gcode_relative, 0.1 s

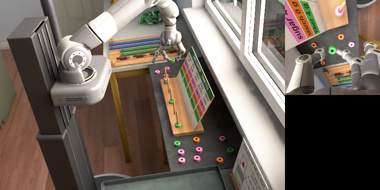R 419 520 112, 0 1 -100, -99 15 0, 23, tips 0 -25 175, 30 102 173, 0 21 178, -30 104 172. Camera 531 -1227 1083, -14 81 -56, 99 10 -11

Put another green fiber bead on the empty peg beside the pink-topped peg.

G91 G1 X-4.7 Y-21.9 Z10.4 A0.0 B0.0 C-3.5 S7.7
